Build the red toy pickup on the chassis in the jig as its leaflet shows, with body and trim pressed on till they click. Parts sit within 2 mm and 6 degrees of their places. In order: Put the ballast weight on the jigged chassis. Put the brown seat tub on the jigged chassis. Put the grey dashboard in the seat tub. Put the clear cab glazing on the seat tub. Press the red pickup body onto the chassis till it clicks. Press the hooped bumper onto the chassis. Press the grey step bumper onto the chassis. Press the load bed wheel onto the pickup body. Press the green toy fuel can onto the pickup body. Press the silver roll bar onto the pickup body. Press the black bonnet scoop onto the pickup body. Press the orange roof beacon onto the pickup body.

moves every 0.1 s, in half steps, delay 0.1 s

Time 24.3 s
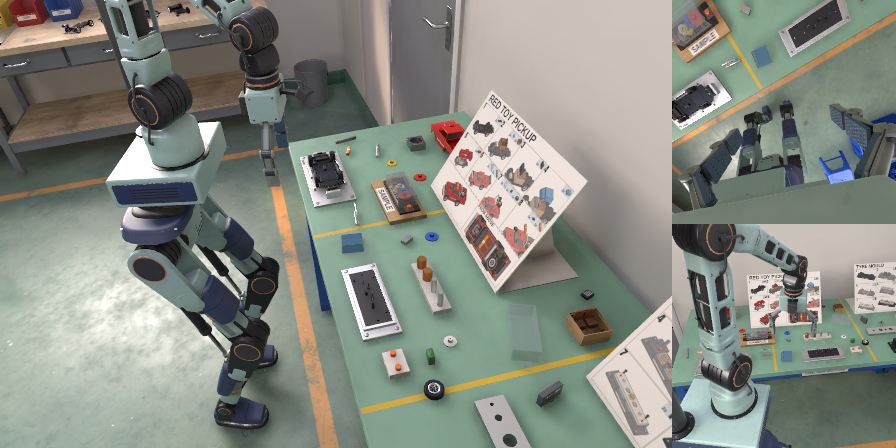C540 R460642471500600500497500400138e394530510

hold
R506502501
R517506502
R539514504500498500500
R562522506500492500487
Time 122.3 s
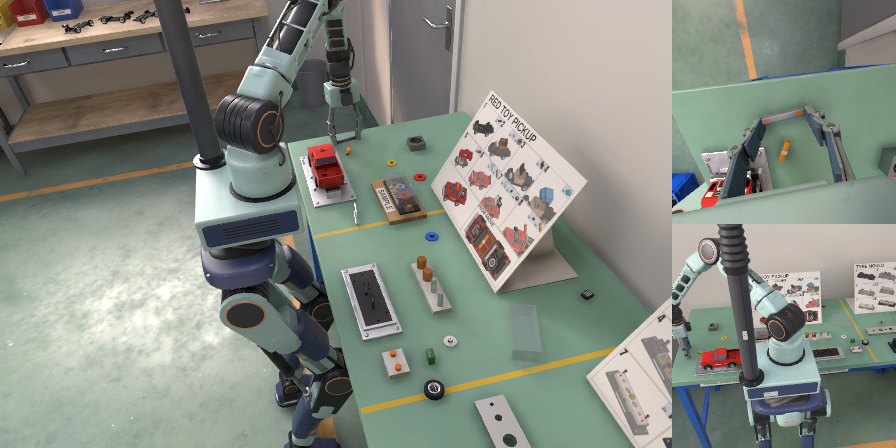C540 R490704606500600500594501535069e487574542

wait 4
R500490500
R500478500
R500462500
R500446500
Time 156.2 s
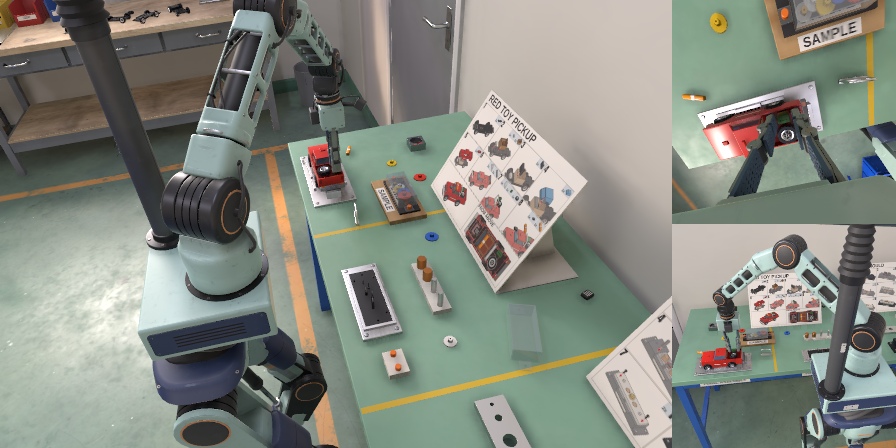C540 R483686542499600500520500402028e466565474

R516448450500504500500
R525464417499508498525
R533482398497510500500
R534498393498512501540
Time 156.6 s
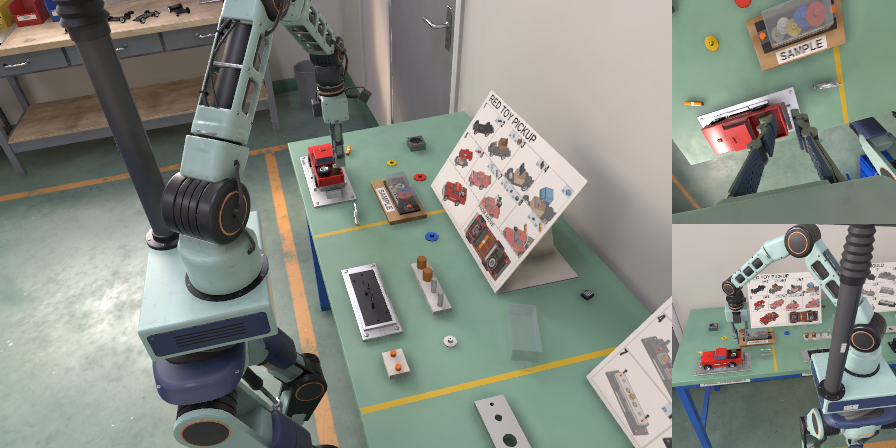C540 R487676529500600500516500401028e465555464

R533518398500512500540
R529536406500510500540
R521550437498506501540
R511556466497502500540
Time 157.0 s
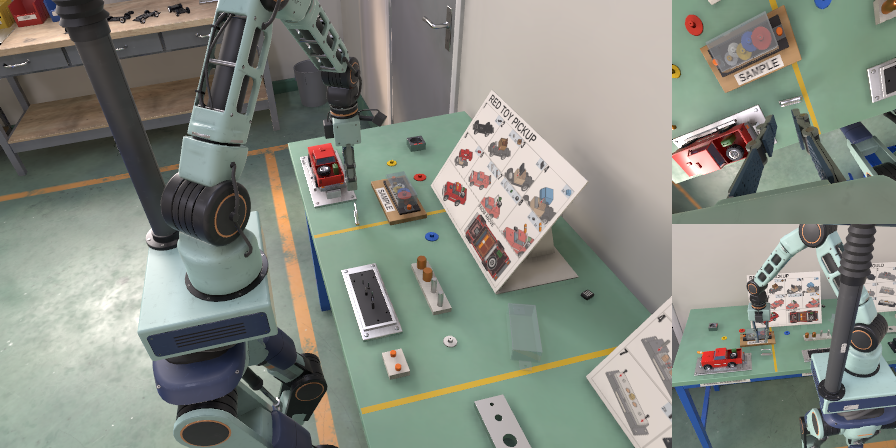C540 R495682508500600501508501400034e467548453

R504546486497502500533
R500528497
R500512500
hold
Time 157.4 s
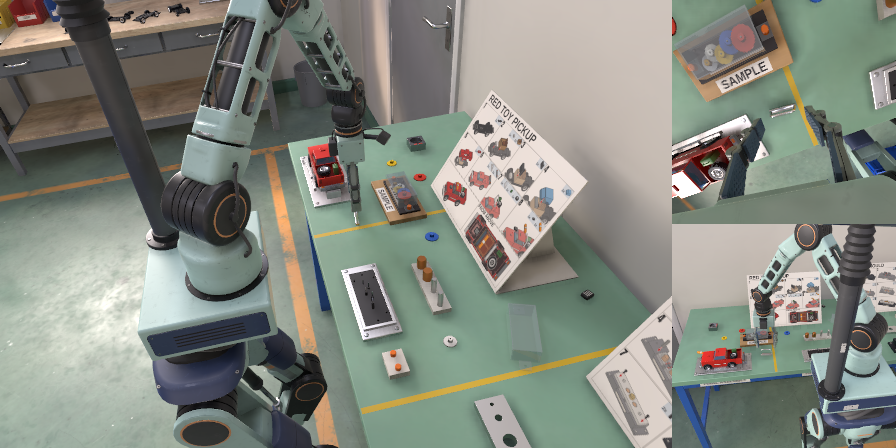C540 R496690505500600500507500400072e470551456

R500500500
hold
hold
R498508501
R496518501
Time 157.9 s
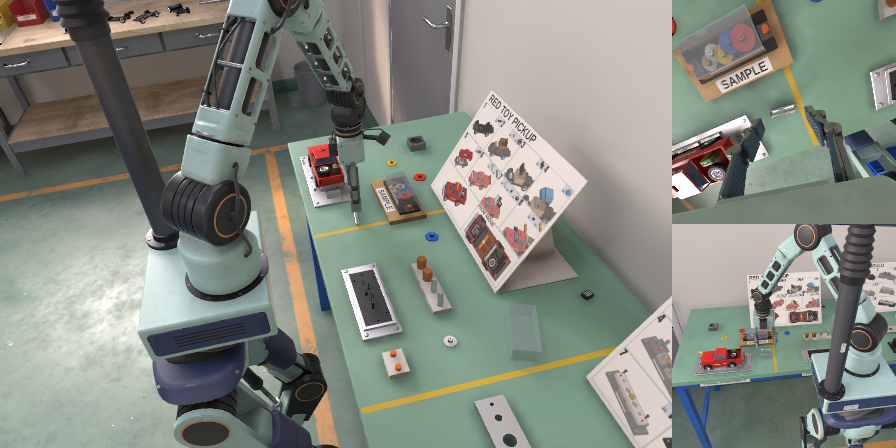C540 R496690505500600500507500400072e470551457

R494528502
R491534502
R494528502
R497520500
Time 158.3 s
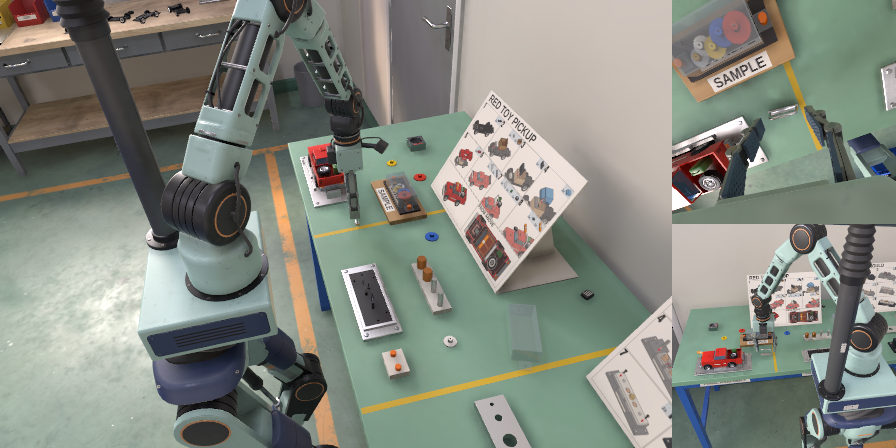C540 R494697506500600499507500400072e471554460

hold
hold
hold
R500500500500500500460
R500500500500500500460
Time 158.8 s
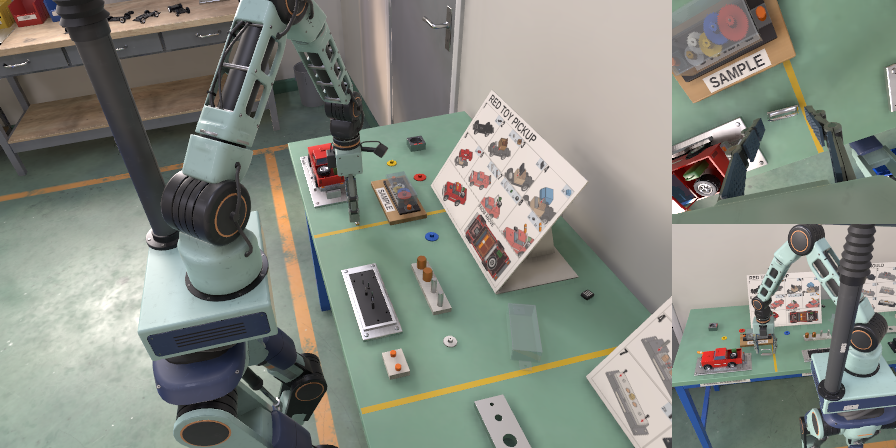C540 R494698506500600500507500400072e472556461

R500500500500500500460
R500500500500500500460
R500500500500500500460
R500502500500500500490
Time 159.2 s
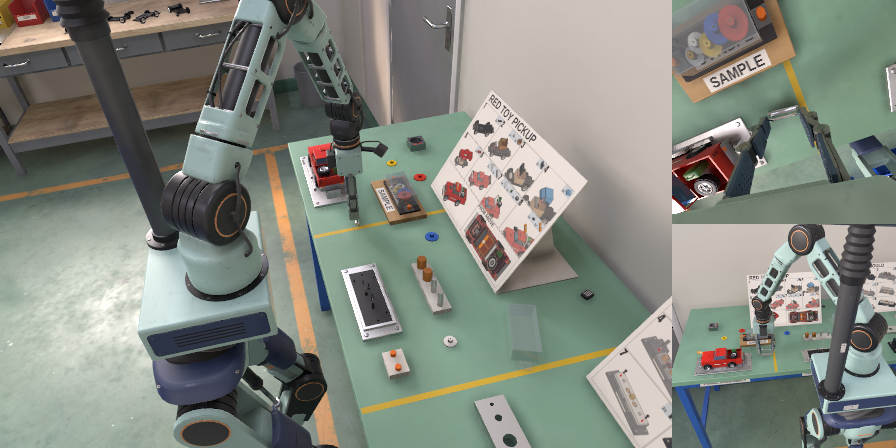C540 R494698506500600500507500400051e472556461

R500500500500500500490
R500500500500500500490
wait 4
R500490500
R500474500
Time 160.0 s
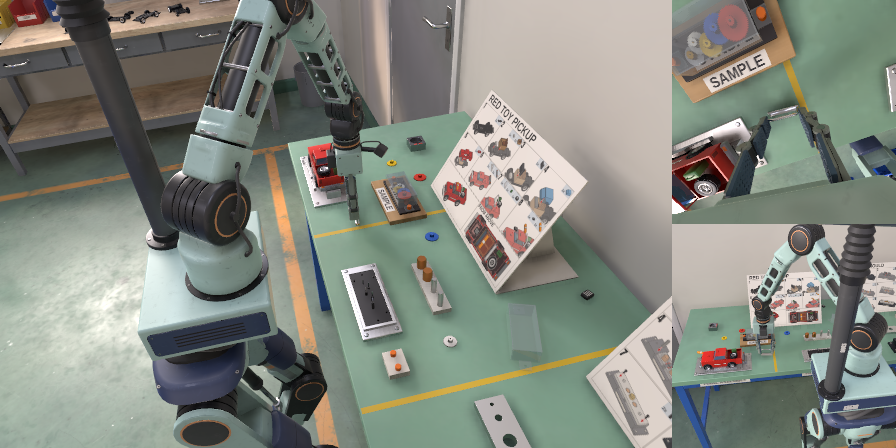C540 R494698506500600500507500400051e472555461

R498448501
R499428506500496500500
R494414518500482500500
R488414530498466501500
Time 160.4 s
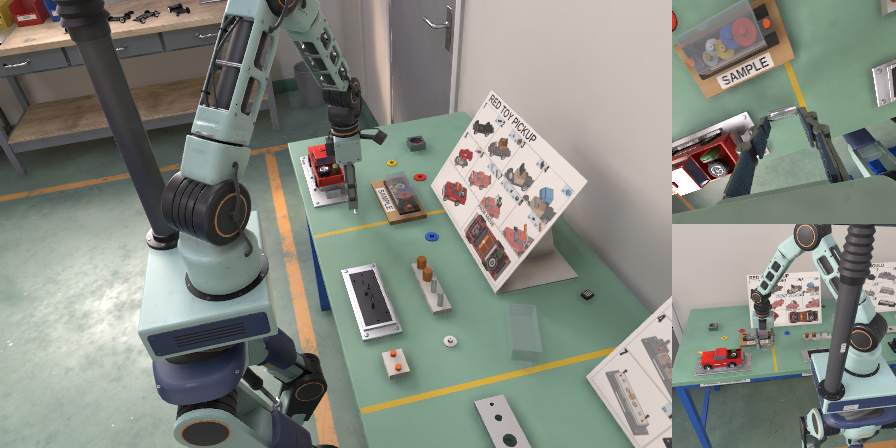C540 R494685507500600500510500401051e467548454

R485434535498450501500
R486460537498440501500
R486476540500436500500
R484484541500436500500
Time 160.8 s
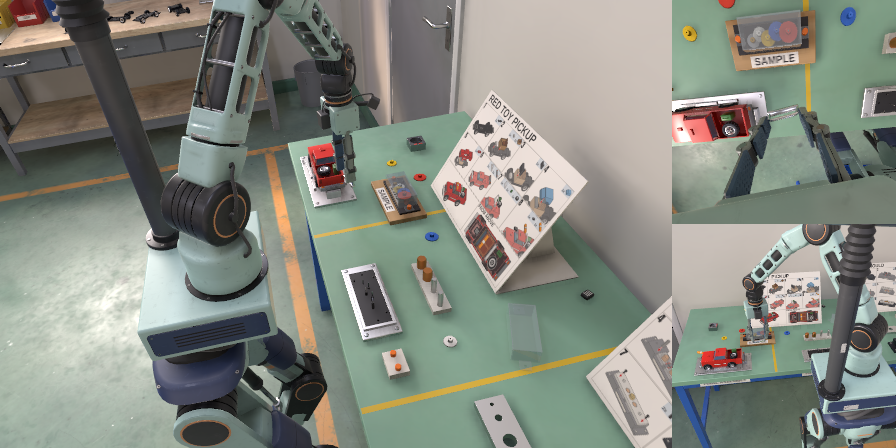C540 R491673513500600500543500410051e466546451

R483490542500438500500
R483492545500438500500
R483496545500436500500
R483500545500436500500
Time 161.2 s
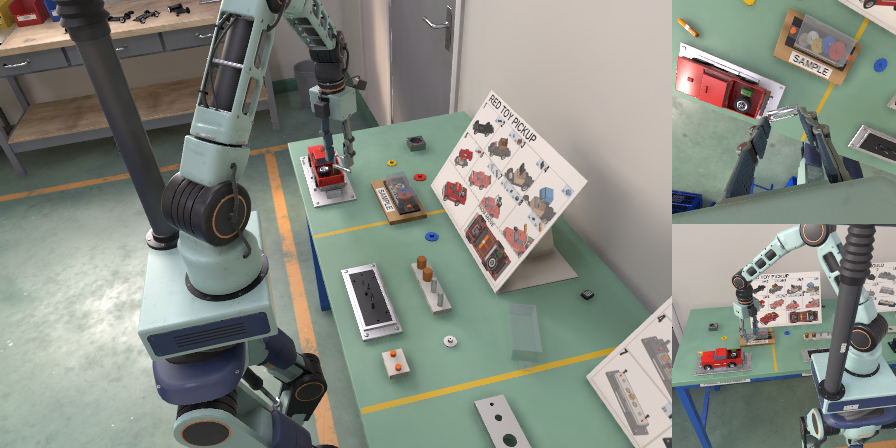C540 R487670523500600500580500440051e469548454

R483502545500438500500
R483502545500438500500
R481504549501438502500
R479510553501440502500
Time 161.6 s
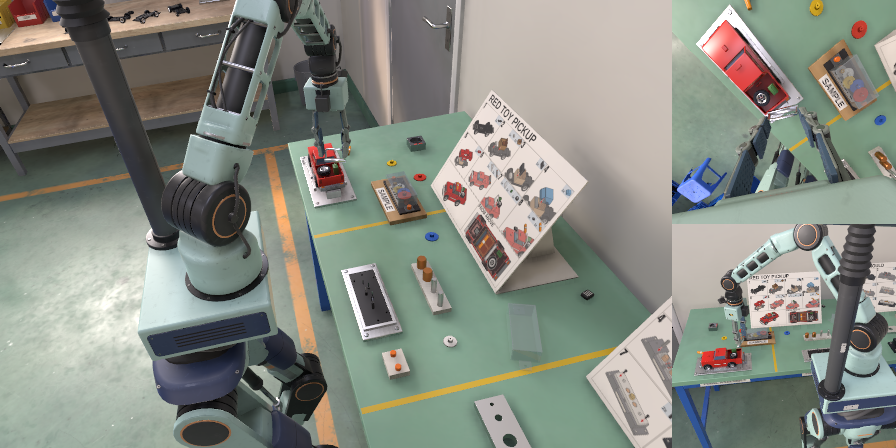C540 R483670533500600500599500484051e472553459

R479526553500454500500
R480540548502472499500
R487540529502488499500
R496530508502496499500
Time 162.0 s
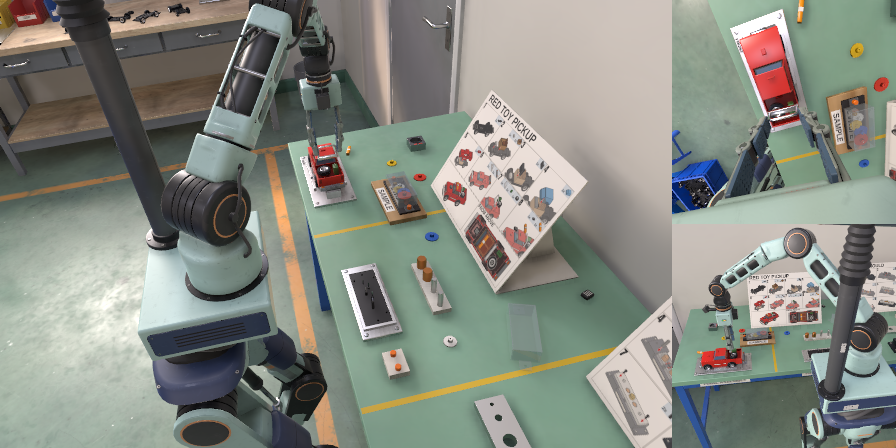C540 R478675544500600500598500519051e474562467

R500514500
hold
R502500499
hold
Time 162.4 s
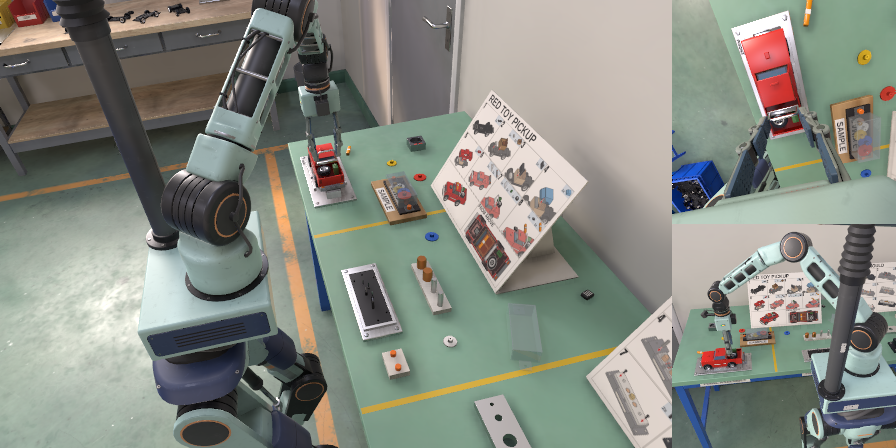C540 R478679545500600501598500521051e474564469

hold
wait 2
R497500503
R495500507
R494502508
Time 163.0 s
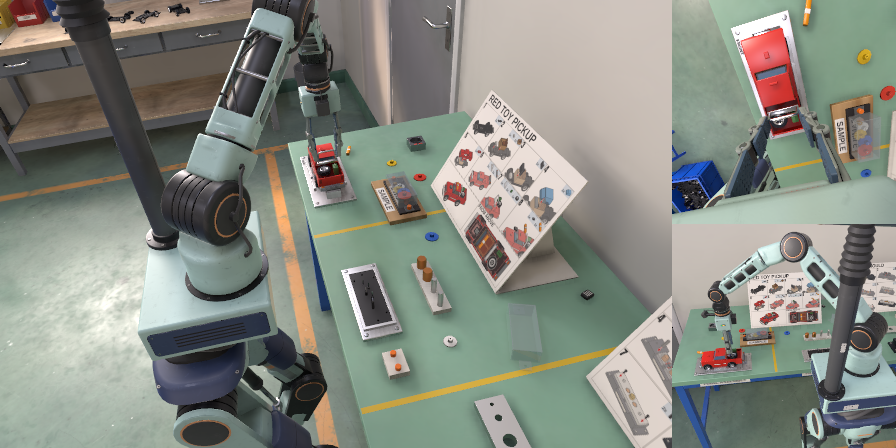C540 R478679545500600501598500521051e474564469

R494502505
R495504504
R497508503
R500512503
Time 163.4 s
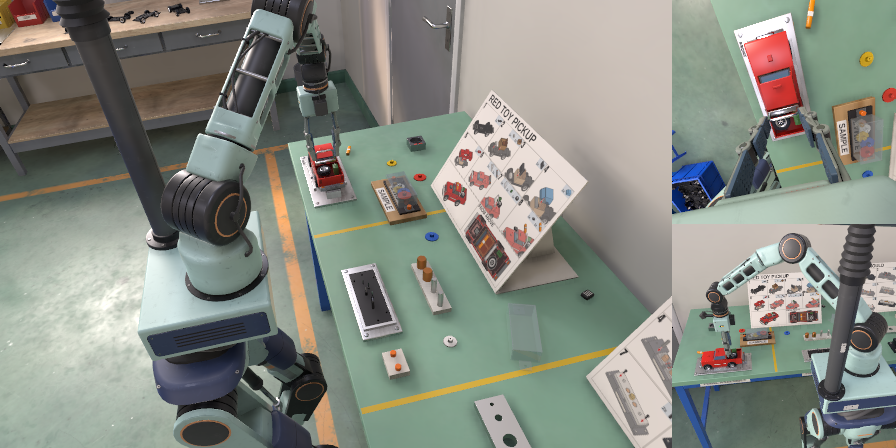C540 R476680546500600500598500521051e473565470

R500512500
R502510499
R502510499
R500510500
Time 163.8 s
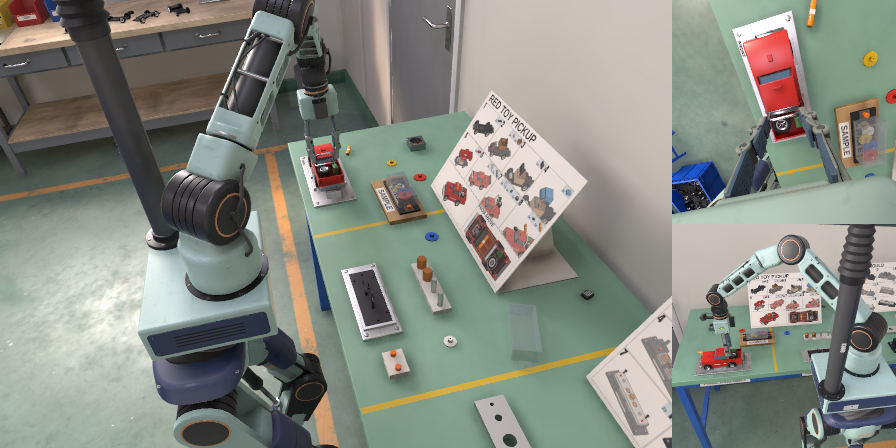C540 R476682546500600500598500521051e474566471

R500510500
R500510500
R500512500
R500512500
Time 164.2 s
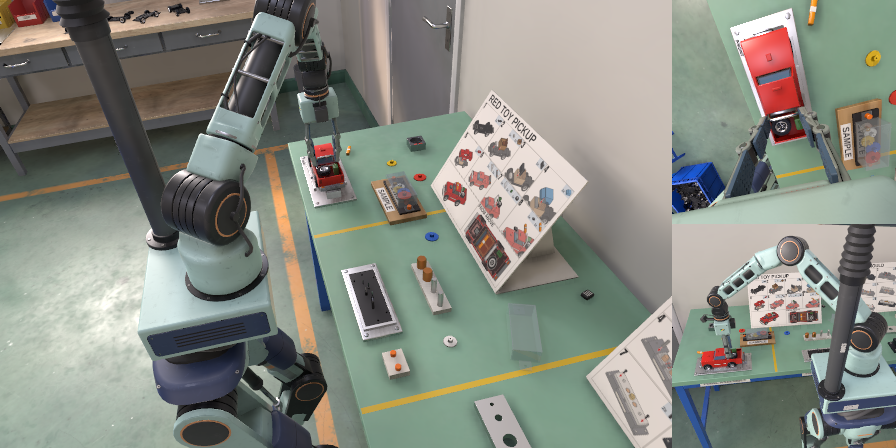C540 R476684546500600501598500521051e474567472

R500516500
R500520500
R500526500
R500530500
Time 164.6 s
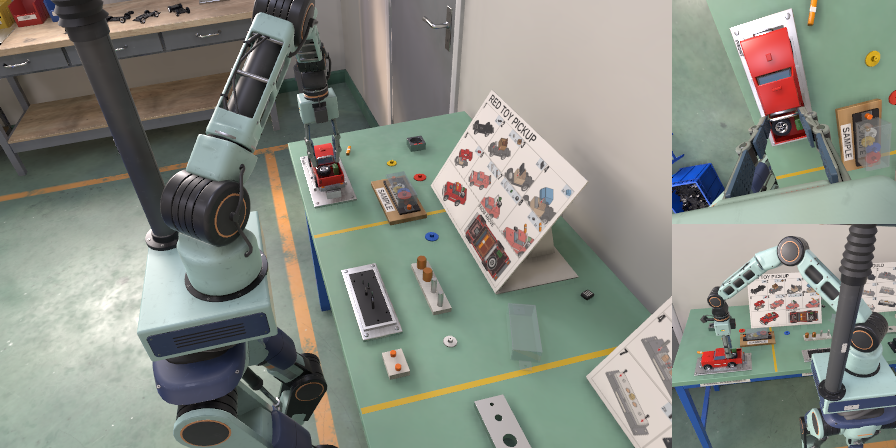C540 R476685546501600501598499521051e473567472

R501502502498500501500
R502502499
hold
hold
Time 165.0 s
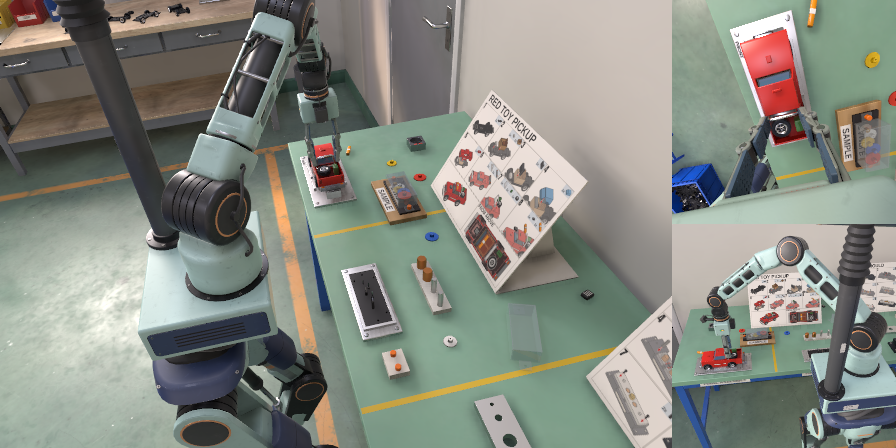C540 R477685547501600501598499521051e474567472

hold
hold
R500494497
R500486497499500498500
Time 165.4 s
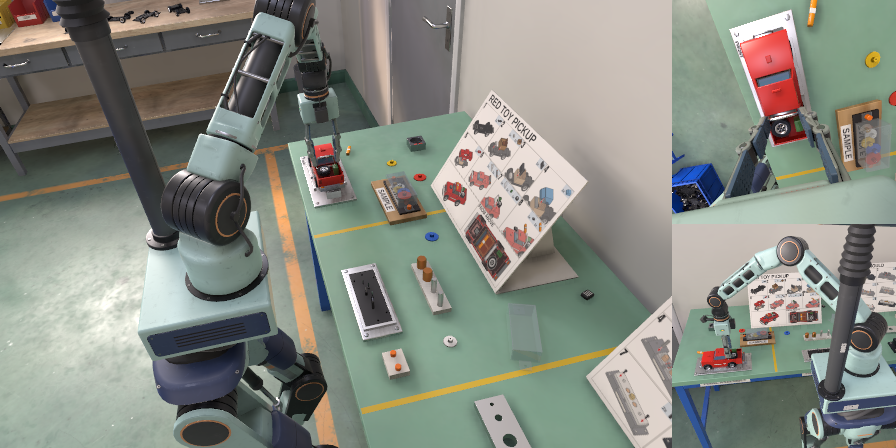C540 R476684546501600501598499521051e474567472

R500480500497500497500
R500480500493500495500
R503486500484500493500
R503492500478500492500
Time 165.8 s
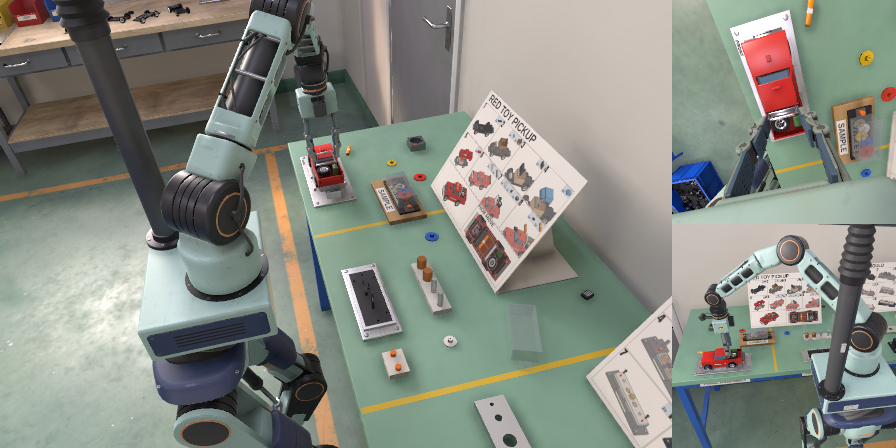C540 R477680546503600497598497521051e472566472

R503496497479500494500
R502498496486500496500
R499500498493498498500
R500500500
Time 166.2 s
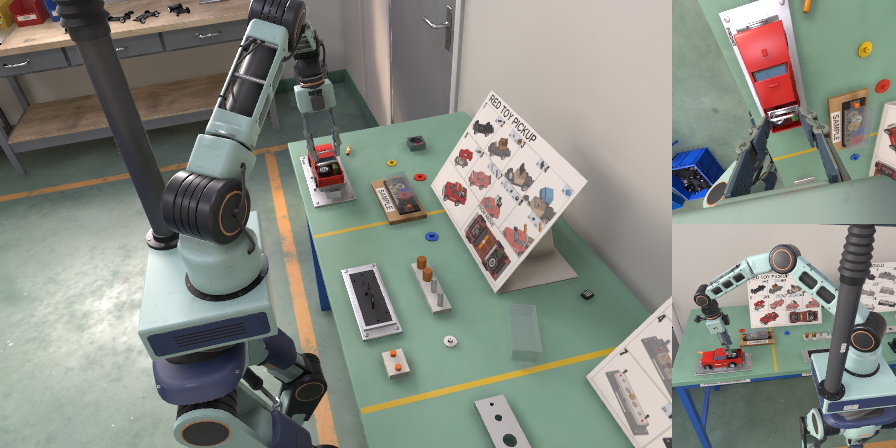C540 R477680546507598484598496522051e469572478

R500500500500500500500
hold
hold
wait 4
R502498499504500502500
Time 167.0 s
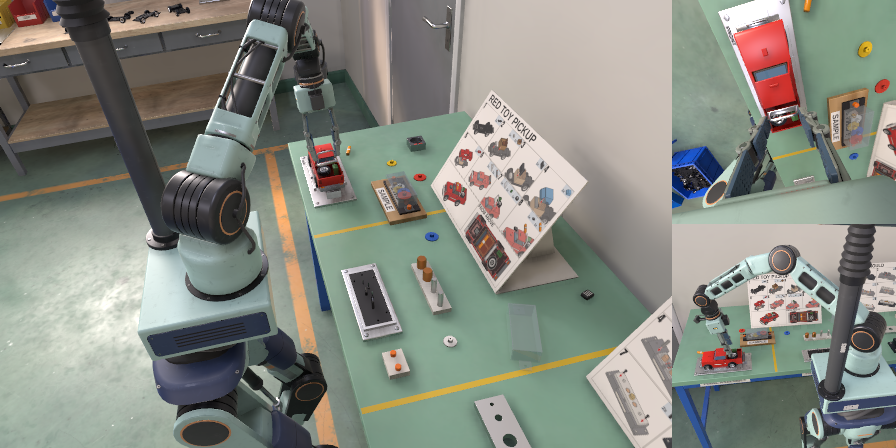C540 R477680546508598484597496522051e469572478

R502496499509500505500
R502496496515500509500
R501496494519502510500
R503496495516502507500
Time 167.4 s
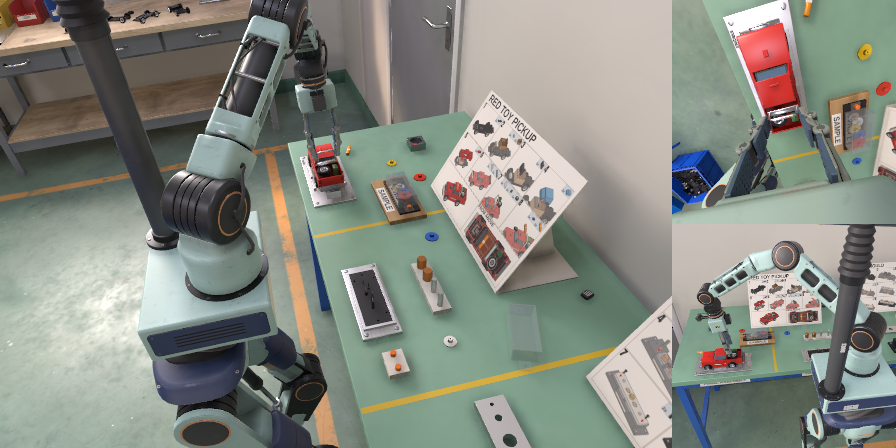C540 R477679545504599490598498522051e471569474

R502498496511500507500
hold
R500500500501500502500
hold
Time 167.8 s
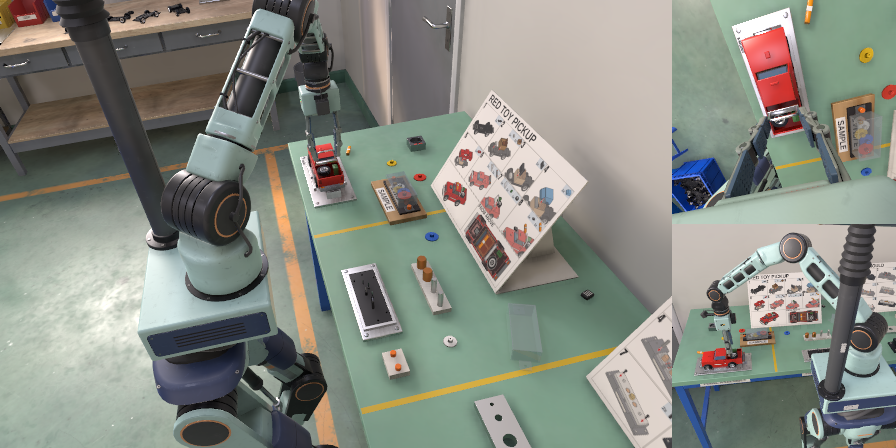C540 R477679545499600499598501521051e474565469

hold
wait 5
R498502501
R497502505
R498504507
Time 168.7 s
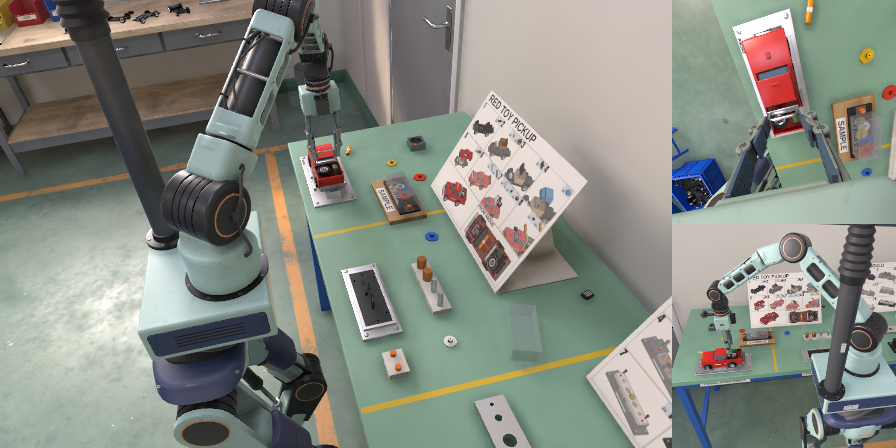C540 R477679545499600499598501521051e474565469

R499506506
R500510503
R498510501
R497510500
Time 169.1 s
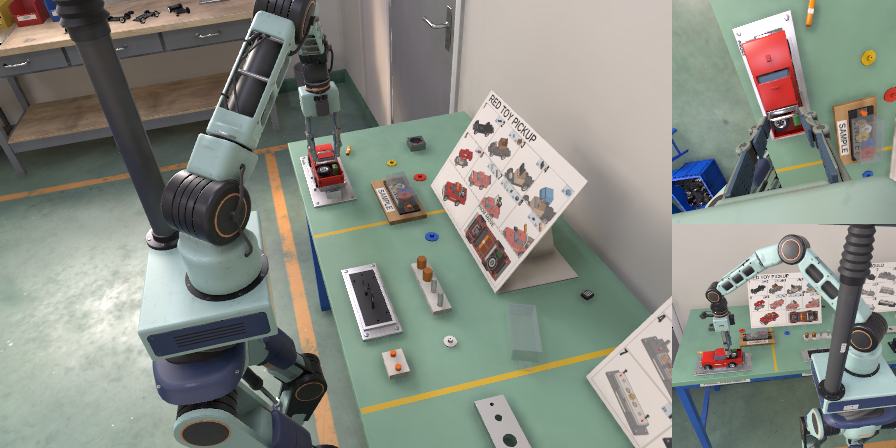C540 R477681546499600499598501521051e474566471

R499510498
R500512500
R500510500
R500510500
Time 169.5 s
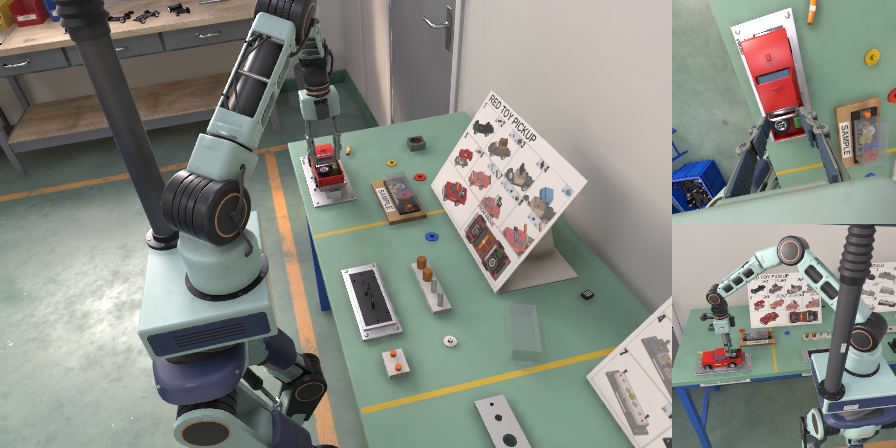C540 R477683546499600499598501521051e474567472

R500510500
R500510500
R500510500
R500512500
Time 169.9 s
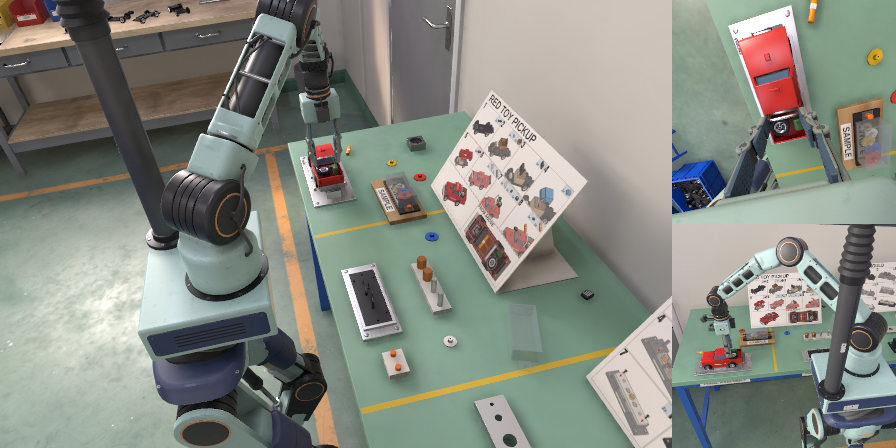C540 R477685546499600499598501521051e474568472

R500512500
R500516500
R500522500
R500526500
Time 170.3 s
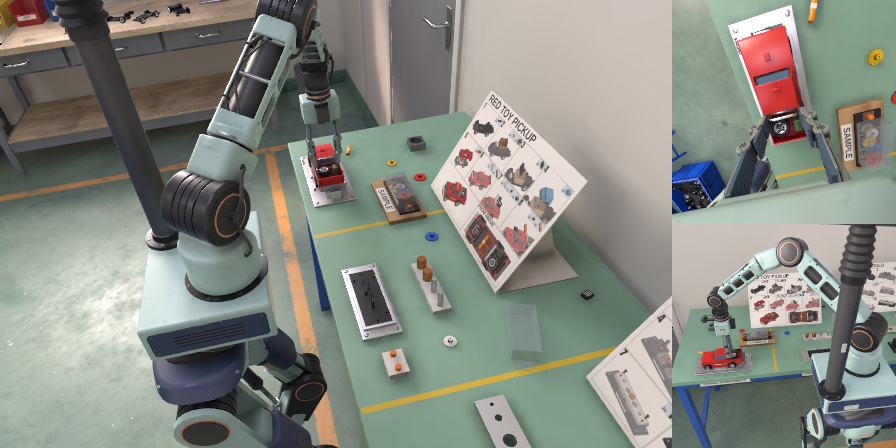C540 R477685546499600500598501521051e474568472

R500528500
R501502502
hold
hold
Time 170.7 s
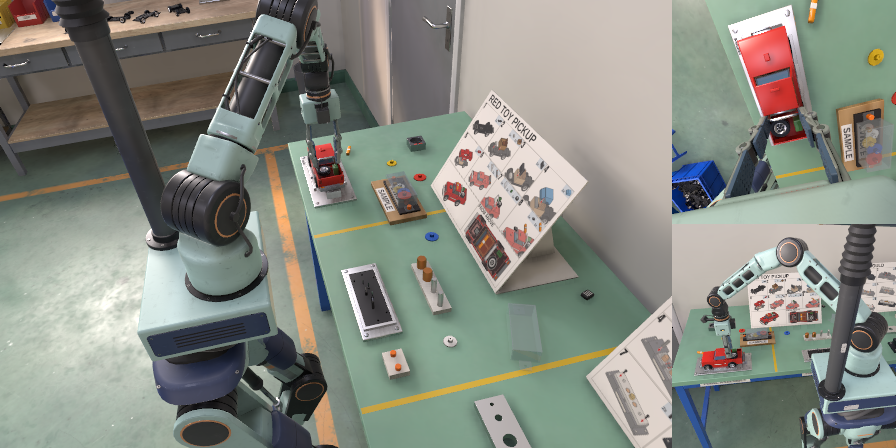C540 R477685546499600499598501521051e474568472

hold
hold
hold
R499502498500500500513
hold
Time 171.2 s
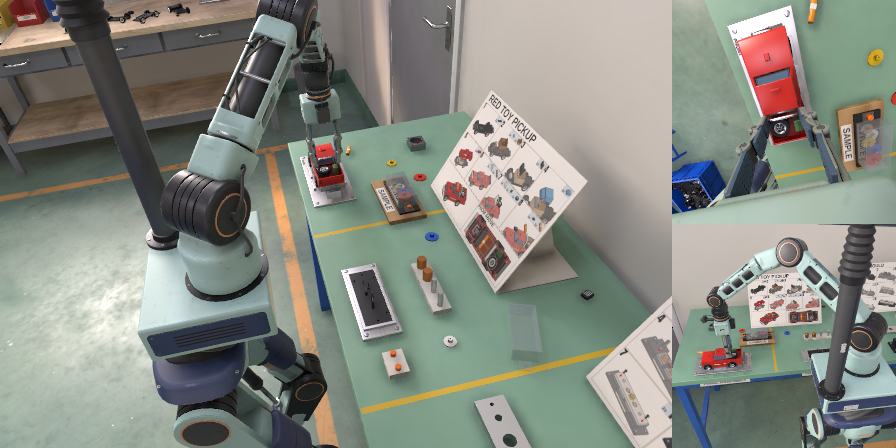C540 R477685546499600499598501521051e474568472

hold
hold
R500498500
hold
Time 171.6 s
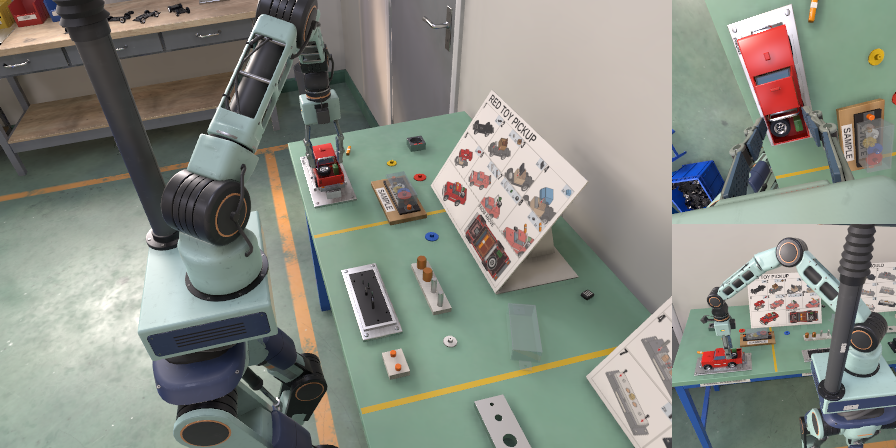C540 R477686546499600499598501521064e474568472

hold
hold
R500490500
R502478499
R511464488499502498500
